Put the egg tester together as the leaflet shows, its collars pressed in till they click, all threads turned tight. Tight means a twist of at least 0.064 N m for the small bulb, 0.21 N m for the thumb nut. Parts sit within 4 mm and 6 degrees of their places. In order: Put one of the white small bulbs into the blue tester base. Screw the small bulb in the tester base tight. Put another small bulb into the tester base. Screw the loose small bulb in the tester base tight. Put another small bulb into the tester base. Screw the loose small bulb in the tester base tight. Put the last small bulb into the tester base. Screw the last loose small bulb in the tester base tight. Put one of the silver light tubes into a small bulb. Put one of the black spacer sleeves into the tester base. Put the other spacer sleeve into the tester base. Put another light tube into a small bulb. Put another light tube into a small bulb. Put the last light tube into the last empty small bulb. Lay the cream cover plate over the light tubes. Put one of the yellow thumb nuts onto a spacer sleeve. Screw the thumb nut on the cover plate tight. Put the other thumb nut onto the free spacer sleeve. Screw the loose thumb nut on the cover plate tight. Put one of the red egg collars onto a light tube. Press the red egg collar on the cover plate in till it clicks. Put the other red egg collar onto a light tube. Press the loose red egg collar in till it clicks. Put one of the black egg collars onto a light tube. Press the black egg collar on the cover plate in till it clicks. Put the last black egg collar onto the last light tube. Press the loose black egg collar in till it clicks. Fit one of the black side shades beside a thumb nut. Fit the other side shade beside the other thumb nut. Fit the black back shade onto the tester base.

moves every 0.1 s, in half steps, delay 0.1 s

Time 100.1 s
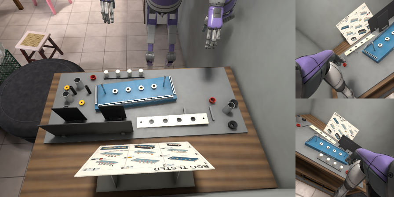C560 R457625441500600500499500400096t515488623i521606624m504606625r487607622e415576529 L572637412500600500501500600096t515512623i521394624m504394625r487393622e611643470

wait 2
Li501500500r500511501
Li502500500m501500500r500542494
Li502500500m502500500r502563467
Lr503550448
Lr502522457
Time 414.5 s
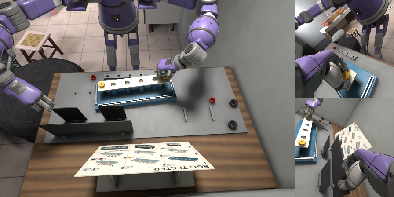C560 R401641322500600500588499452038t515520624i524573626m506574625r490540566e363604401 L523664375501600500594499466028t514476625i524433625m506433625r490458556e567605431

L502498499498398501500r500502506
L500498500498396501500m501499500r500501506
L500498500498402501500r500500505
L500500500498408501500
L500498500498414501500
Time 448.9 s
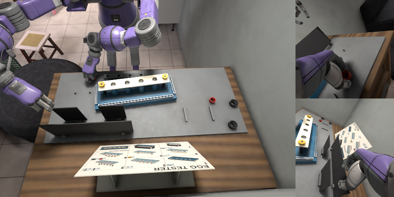C560 R401641322500600500588500452038t515520624i524573626m506574625r490540566e363604401 L422691393500600500545500589028t515474625i524432626m507431626r490460566e501616395

Lt500497499i500502500m500502499
Lt501492498i499502499m499504498r500500499
Lt501492498i500501499m499503499r500500497
Lm500503499
Lt500494499i500503499r500500497
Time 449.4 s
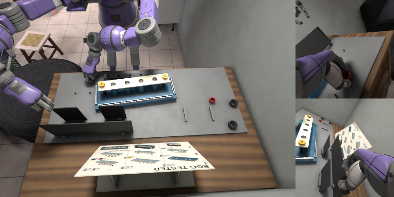C560 R401641322500600500588500452038t515520624i524573626m506574625r490540566e363604401 L422691393500600500545500589026t515474625i524433626m506432626r490460564e501616395

Lt500495499r500499498
hold
L500496500
L500478500
L500454500
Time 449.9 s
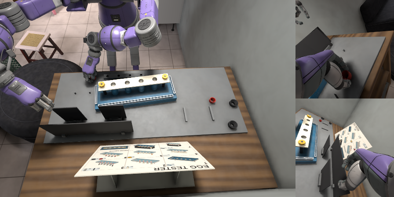C560 R401641322500600500588500452038t515520624i524573626m506574625r490540566e363604401 L422690393500600500545500589026t515474625i524434625m507432626r490459561e501616395

L500430500e506450500
L502412499e507436502
L508406493e523432504
L519412487t500494499r500500499
L537428469t500493499m500504499
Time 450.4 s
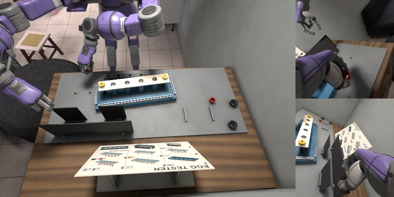C560 R401640322500600500588499452038t515520624i524573626m506574625r490540566e363605401 L423669392500600500545500589026t515474625i524434625m507432626r490459561e505603395

L557450453r500500498
L572462441
L581470436r500499499e588484525
Re500500500 L582472435e584484531
L582472433e577486533
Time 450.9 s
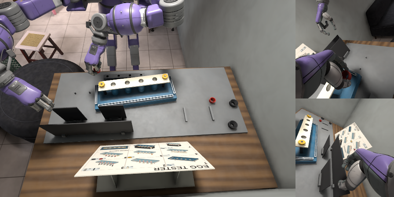C560 R401640322500600500588499452038t515520624i524573626m506574625r490540566e363604401 L440657378500600500545500589026t515474625i524434625m507432626r490458559e524595400

L575476438
L569480444498500501500
L547502461
L528524477
L511538489
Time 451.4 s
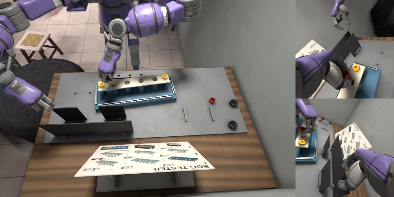C560 R401641322500600500588500452038t515520624i524573626m506574625r490540566e363604401 L457654364500600500545500589026t515474625i524434625m507432626r490458559e540595407

L503538497
L500526500
hold
hold
hold
L500504504494500489500
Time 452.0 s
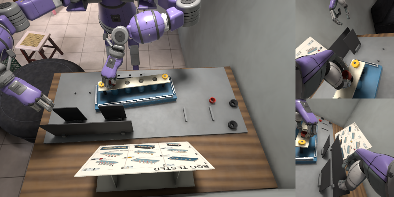C560 R401641322500600500588500452038t515520624i524573626m506574625r490540566e363604401 L458660363500600500545500589026t515474625i524434625m507432626r490458559e541599407

L501510508490500480500t501493498e474484488
L496512508490500478500e469484486
L495512504491500482500e469490486
L494508502
L494504502499500496500
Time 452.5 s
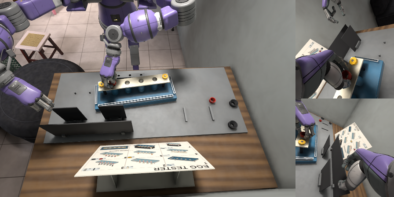C560 R401641322500600500588500452038t515520624i524573626m506574625r490540566e363604401 L458662364512599493545500589026t515474624i524434625m507432626r490458559e535597404

L495500504
L495500504t501495499m500503499
Lt500498500i500501500m500501500
Lt500501500i500499500m500499500
Lt500501500i500499500m500499500
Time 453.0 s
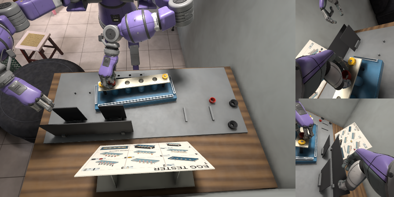C560 R401641322500600500588500452038t515520624i524573626m506574625r490540566e363604401 L457663365515599492545500589026t515474624i524433625m507432626r490458559e534597403

Lt500502500i500498500m500498500
Lt500503500i500497500m500498500
Lt500505500i500495500m500495500r500500501
Lm500497500r500501504
Lt500502500r500501505
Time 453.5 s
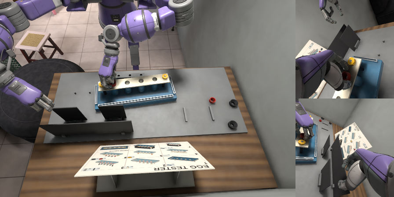C560 R401641322500600500588500452038t515520624i524573626m506574625r490540566e363604401 L457663365515599492545500589032t515477625i524430626m507429626r490458559e534597403

Lm500500499r500501504
L502500499501500502500r500501503
L503494497503500509500
L505488496507500514500
L509484497511500519500
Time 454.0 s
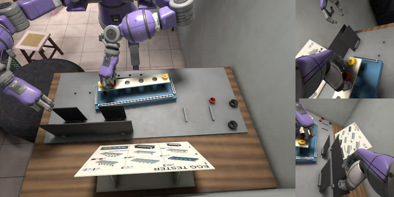C560 R401641322500600500588499452038t515520624i524573626m506574625r490540566e363604401 L457662365512599493545500589038t515480625i524427626m507427625r490460566e535597404

L507484497510500520500
L506488498507500512500
hold
L499498498501500502500
hold
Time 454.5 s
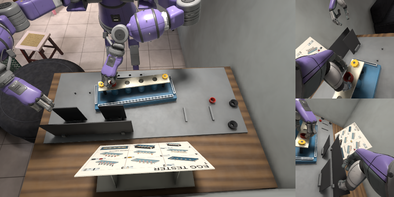C560 R401641322500600500588500452038t515520624i524573626m506574625r490540566e363604401 L458659364500600500546500589038t515480625i524427626m507427625r490460566e541598407

hold
Lt500497500i499503500m499502500
Lt500491500i499509500m499508500
Lt500488500i500512500m500512500
Lt501495499i500503499m500502499
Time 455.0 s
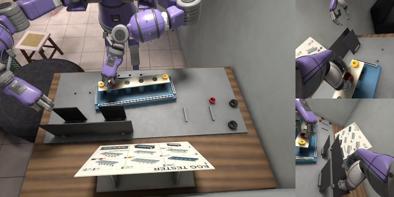C560 R401641322500600500588500452038t515520624i524573626m506574625r490540566e363604401 L458659364500600500545500589027t515474625i523433626m506432625r490460566e541598407

Lt502481494i499509497m500508497r500500498
Lt500498500i500502500m500503500r500500501
Lt501490497i499506499m500506499r500500499
Lt502479491i498512496m499511496r500499498
L500502500t500503501i500499501m500499501r500500501
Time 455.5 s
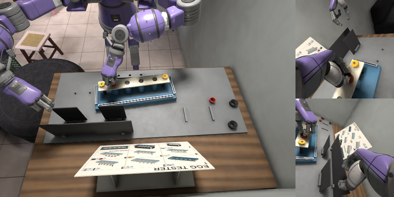C560 R401641322500600500588500452038t515520624i524573626m506574625r490540566e363604401 L458659364500600500545500589003t516460622i523442624m506441624r490460565e541598407

L500508500t500496499i500502500m500503500r500500499
L500516500t499513505i501495502m501494503r500500502
L500522500t499510503r500500501
L501526502
L503532501t500508502i501493502
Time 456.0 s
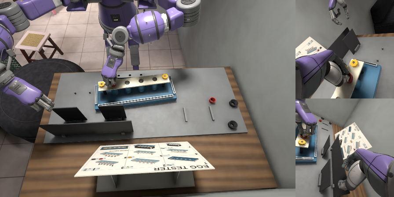C560 R401640322500600500588499452038t515520624i524573626m506574625r490540566e363604401 L458661364499600499546501589001t515460623i523445624m506443623r490460566e541600407

L503536501t500510502i502492502m500495503e494508496
L503536503t500510502i502490503m500494503e494508496
L504536505t501511503i502488504m500492504
Lt501511504i503486505m500491505
Lt501512503i503485505m500490505
Lt501514503i503484505m501489505
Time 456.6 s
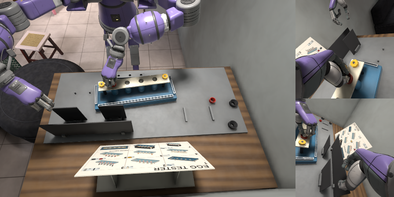C560 R401641322500600500588499452038t515520624i524573626m506574625r490540566e363604401 L458661364499600498546502589002t515461623i523446623m506443623r490460566e541600407

Lt501516503i503482505m501489505
L504534505t501516503i504481505m501488506
L504522505t501518503i504479505m501487506
L504508505t501519503i504478505m501486506
L501498504t501520504i504478505m501485506
L501494502t500514502i500495500m500485504
L500494500t500501499i498503498m500480503
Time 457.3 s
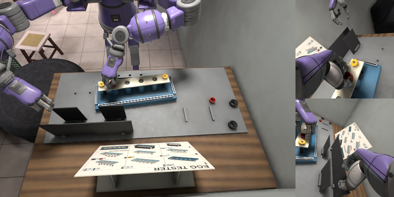C560 R401641322500600500588500452038t515520624i524573626m506574625r490540566e363605401 L458661364500600500545501589031t516477626i527425628m506438626r490460566e541599407

Lt499499498i497503497m500487499
Lt499498499m500501497
Li499500499m500507497
Lt500499500m500507498
L500502500
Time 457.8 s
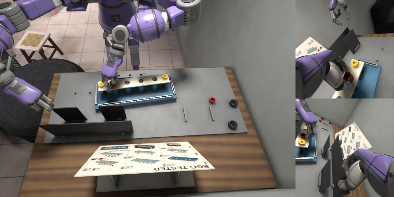C560 R401640322500600500588500452038t515520624i524573626m506574625r490540566e363604401 L458660364500600500545500589037t515479625i523428625m507426626r490460566e541598407

L500512500
L500524500
L500524500
L500516500
L500508500
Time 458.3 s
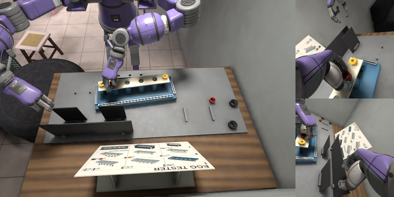C560 R401641322500600500588500452038t515520624i524573626m506574625r490540566e363604401 L458664364500600500545500589035t515478625i523428625m507428625r490460566e541601406

hold
hold
Lt500497500i500502501m500503500
Lt500494500i500504501m500505500
Li500505500m500505500
Lt500494500i500507500m500501500
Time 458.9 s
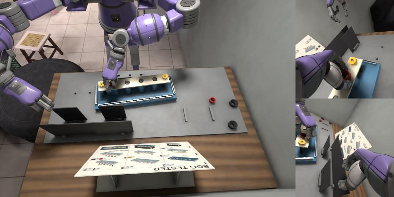C560 R401641322500600500588500452038t515520624i524573626m506574625r490540566e363604401 L458664364500600500545500589029t515474625i523431626m507430626r490460566e541601406

Lt500499499i500507499
Lt500495499i500503499m500503499
Lt500494498m500505498r500500497
L501496502m500504499
L501492502r500500497
L500490500t500496499r500499498
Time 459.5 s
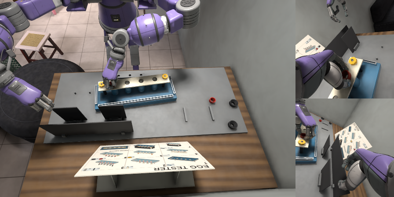C560 R401641322500600500588500452038t515520624i524573626m506574625r490540566e363604401 L458664364500600500545500589026t515473624i524433626m507431625r490460564e541601406

L500490500t500495499i499504499r500499498
L500492500r500499498
Lt501494499m499505498r500500498
L500496500r500500498
hold
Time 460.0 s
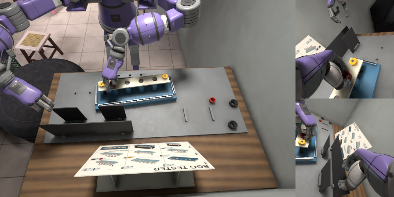C560 R401641322500600500588500452038t515520624i524573626m506574625r490540566e363604401 L458663364500600500545500589026t515473624i524433626m506431626r490459560e541601406

Lt500496499i500503499m500503499
Lt500499500i500501500m500501500
Lt500501500i500499500m500499500r500500501
Lt500501500i500498500m500498500
Lt500502500i500498500m500498500
Lt500502500i500497500m500497500
Lt500505500i500495500m500496500r500500502
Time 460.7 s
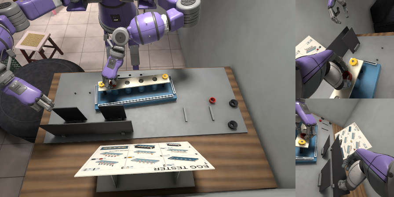C560 R401641322500600500588500452038t515520624i524573626m506574625r490540566e363604401 L458662364500600500545500589029t515474625i524431626m506429626r490459560e541600407

Li500496500m500498500r500501504
Li500498500r500501504
Lr500501503
Lr500500502
hold
Lr500500501
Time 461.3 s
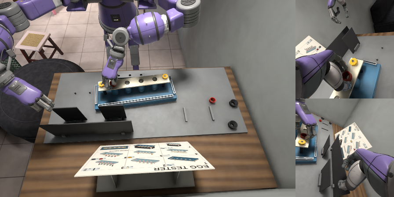C560 R401641322500600500588500452038t515520624i524573626m506574625r490540566e363604401 L458663364500600500545500589038t515479625i524426626m506426626r490460565e541600407

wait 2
L500476500
L504454500t500502500i500499500m500499500e503468507
L525450499500494500500i500498500
L552462497500488500500t500502500
L583482494500480500500
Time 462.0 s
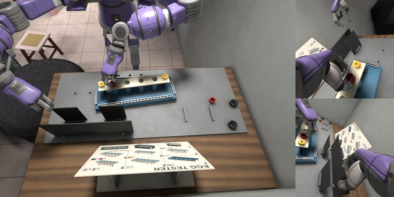C560 R401640322500600500588499452038t515520624i524573626m506574625r490540566e363604401 L460655364500600500544500590040t515480625i524425626m506425626r490460566e543596408

L603500491500476500500
L610508491502476499500e564506557
L610510493502474499500
L610506493499474498500
L608506492499476498500
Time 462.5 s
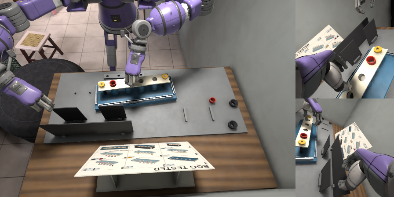C560 R401641322500600500588500452038t515520624i524573626m506574625r490540566e363605401 L486654362499600500524500597041t515481625i524424626m506425626r490460566e559597422

L610510493500474500500e544512560
L610510493500474500500
L608508492499474498500
L612508492501474497500
L610506493502474499500
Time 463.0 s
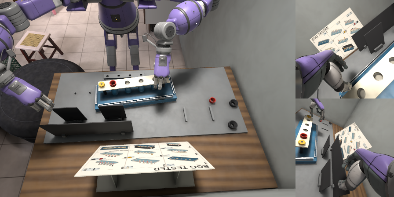C560 R401641322500600500588499452038t515520624i524573626m506574625r490540566e363604401 L516656360500600500501500600041t515481625i524424626m506425626r490460566e570602438

L610508493500474500500
L608510492500476500500e516510537
L608508492499476498500e514506531
L608506492499476498500e510506526
L610508493500474500500e508508521
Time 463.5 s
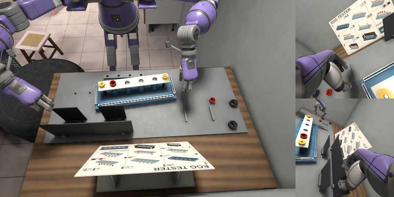C560 R401640322500600500588499452038t515520624i524573626m506574625r490540566e363604401 L542658358499600500480499598041t515481625i524424626m506425626r490460566e575605449

L610508493500474500500e506504515
L610508493499474498500
L608508492499474498500
L606514492499474498500
L583528493499480498500
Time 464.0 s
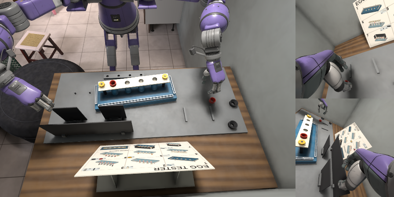C560 R401641322500600500588499452038t515520624i524573626m506574625r490540566e363604401 L572660356500600500457500590041t515481625i524424626m506425626r490460566e577607453

L560546495499486498500
L533562496
L512568498500498500500
L503562501e497508486
L500550500
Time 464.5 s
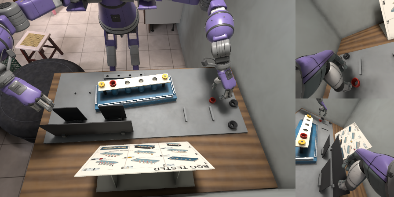C560 R401641322500600500588500452038t515520624i524573626m506574625r490540566e363604401 L589674355500600501446499584041t515481625i524424626m506425626r490460566e576610449

L498528501
L498512501
hold
hold
L500516500
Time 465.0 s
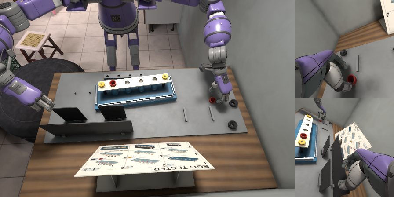C560 R401641322500600500588500452038t515520624i524573626m506574625r490540566e363604401 L589681355500600500446500584041t515481625i524424626m506425626r490460566e575611448

L501534502
L503540501
L502536499
L500526500
L498516501
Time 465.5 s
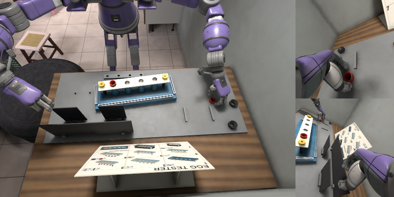C560 R401641322500600500588500452038t515520624i524573626m506574625r490540566e363604401 L589687355500600501446499584041t515481625i524424626m506425626r490460566e575613446

L500510500
hold
hold
Lt500496500i500504500m500504500
Lt500494500i500506500m500506500
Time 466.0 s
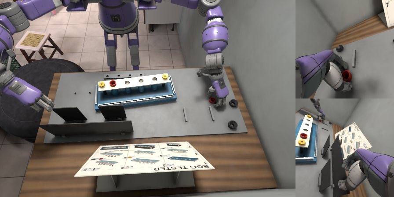C560 R401641322500600500588500452038t515520624i524573626m506574625r490540566e363604401 L589691355500600500446499584041t515481625i524424626m506425626r490460566e574614446

Lt500494500i500506500m500506500
Lt500495500i500506500m500506500
Lt500495500i500506500m500506500
Lt500500499i500506500m500502499
Lt500497499i499502499m500503498
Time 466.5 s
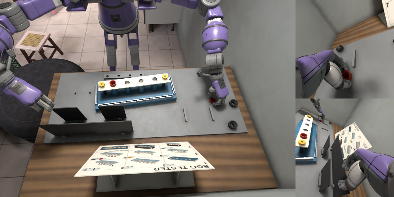C560 R401641322500600500588500452038t515520624i524573626m506574625r490540566e363604401 L589690355500600500446500584027t515475625i524433626m506433626r490460566e574614446

Lt501492498i499502499m500504498r500500498
Lm500503499r500500497
Lr500500497
Lt500494499r500500497
Li500503499
hold
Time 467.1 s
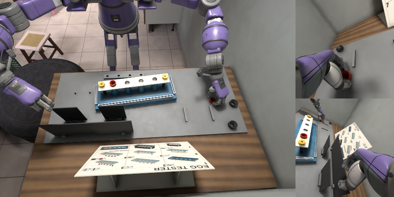C560 R401641322500600500588500452038t515520624i524573626m506574625r490540566e363604401 L589691355500600500446500584026t515475624i524434626m506434625r490460563e574614446

L500496500t500493499r500499498
L498476501
L491454503500502500500
L460442508500516500500r500499499
L431444515500534500500
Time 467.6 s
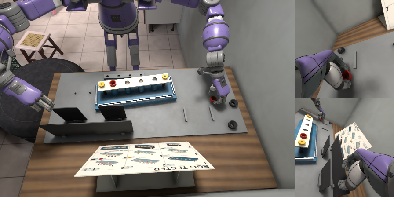C560 R401641322500600500588500452038t515520624i524573626m506574625r490540566e363604401 L588686356500600500446500584026t515475624i524434625m506434625r490459560e575612448

L411446518500544500500
L403450521500546500500
L399450521500548500500e507488525
L397450521501548502500e504486518
L399450521501548502500
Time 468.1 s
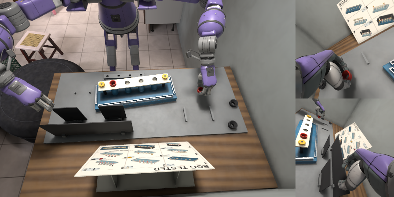C560 R401641322500600500588500452038t515520624i524573626m506574625r490540566e363604401 L566671360501600499481501598026t515475624i524434625m506434625r490458559e578610457

L398450523503548501500
L397448521503550501500
L397448521501550502500
L397448521501548502500
L395448522501548502500
